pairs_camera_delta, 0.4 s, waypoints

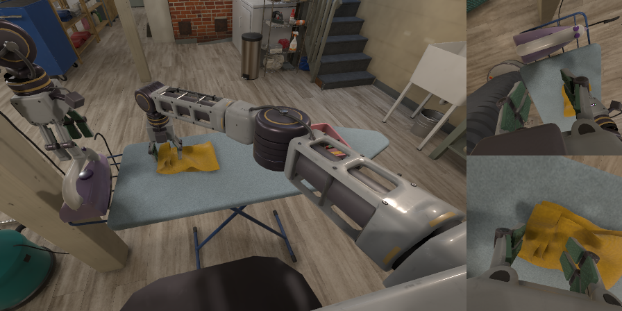R -245 -6 749, -4 72 70, 98 -12 18, 75. L -395 -31 504, -1 70 72, -21 -70 68, 70. Camera 1446, 0 -70 -71

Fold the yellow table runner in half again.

R: position x=-2 y=+12 z=+11 rotation rx=+0.0 ry=+0.1 rz=+0.6 grip=-2 | L: position x=+0 y=+0 z=+0 rotation rx=-0.3 ry=+0.0 rz=-0.1
